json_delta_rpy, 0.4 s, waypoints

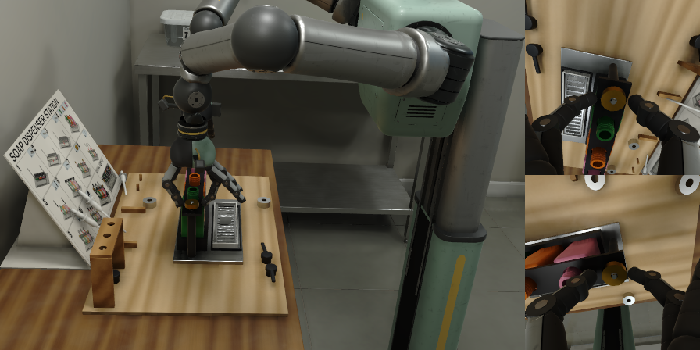R 506 -121 160, 0 0 -100, -13 -99 0, 35, tips 0 -27 144, 23 98 133, 0 26 146, -23 100 131. L 504 127 160, 0 0 -100, 99 12 0, 36, tips 0 27 144, 23 -101 130, 0 -26 146, -23 -101 130. Base. Camera 455 1258 764, -8 -90 -43, -100 6 6

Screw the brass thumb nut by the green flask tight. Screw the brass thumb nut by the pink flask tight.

{"right": {"position": {"x": -0.3, "y": -0.6, "z": -2.5}, "rotation": {"roll": 0.1, "pitch": 0.1, "yaw": 50.5}, "grip": 0.22, "thumb": {"thumb_x": 0.0, "thumb_y": 4.0, "thumb_z": 0.0}, "index": {"index_x": 0.0, "index_y": 4.2, "index_z": -4.2}, "middle": {"middle_x": 0.0, "middle_y": -4.0, "middle_z": 0.0}, "ring": {"ring_x": 0.0, "ring_y": 2.7, "ring_z": -2.7}}, "left": {"position": {"x": -0.6, "y": -0.1, "z": -2.9}, "rotation": {"roll": 0.5, "pitch": -0.1, "yaw": 50.5}, "grip": 0.23, "thumb": {"thumb_x": 0.0, "thumb_y": -4.0, "thumb_z": 0.0}, "index": {"index_x": 0.0, "index_y": -0.6, "index_z": -0.8}, "middle": {"middle_x": 0.0, "middle_y": 4.0, "middle_z": 0.0}, "ring": {"ring_x": 0.0, "ring_y": -0.3, "ring_z": -0.3}}, "base": {"forward": -0.1, "left": -0.1, "turn_left": 0.0}}
